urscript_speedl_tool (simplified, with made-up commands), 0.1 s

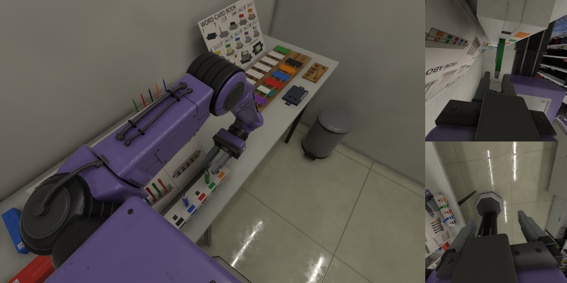R 346 258 83, 0 100 0, 81 0 -59, 94. L -8 549 305, -63 20 -75, 76 -4 -65, 28. Base. Head 36 54. Camera 674, 0 81 59, 100 0 0

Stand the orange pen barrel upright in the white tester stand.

right: speedl(in_tool([0.000, 0.000, 0.000, 0.00, 0.00, 0.00]), a=5)
right: rq_move(0)
left: speedl(in_tool([-0.029, -0.092, -0.153, 0.01, 0.44, 1.12]), a=5)
left: rq_move(180)
set_base([0.000, 0.000, 0.00])
set_head([0.00, 0.00])
